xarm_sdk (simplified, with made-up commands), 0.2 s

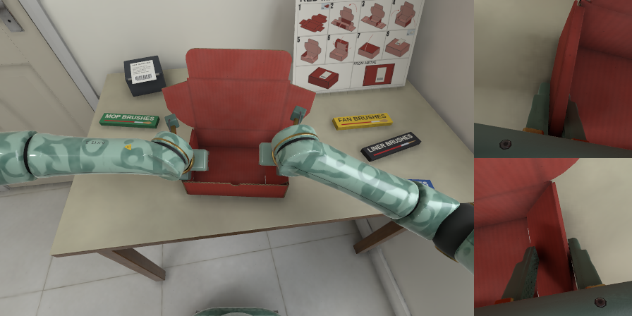R 503 -106 57, 55 -2 -84, -3 -100 1, 36. L 508 121 24, 52 -3 -85, -3 -100 1, 9. Base. Head 0 55. Camera 156 0 543, 58 0 -82, 0 -100 0
right.set_servo_cartesian([502.6, -106.1, 57.2, 179.6, -33.2, -1.5])
right.set_gripper_position(278)
left.set_servo_cartesian([508.2, 120.6, 24.3, 179.4, -31.4, -1.7])
left.set_gripper_position(73)
base.move(0.0, 0.0, 0.0)
head.move(0.0, 54.9)

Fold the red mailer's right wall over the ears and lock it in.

right.set_servo_cartesian([503.3, -110.8, 45.7, 176.8, -32.6, 0.1])
right.set_gripper_position(236)
left.set_servo_cartesian([510.2, 120.2, 16.9, 179.0, -32.9, -1.4])
left.set_gripper_position(64)
base.move(0.0, -0.1, 0.0)
head.move(0.2, 55.0)
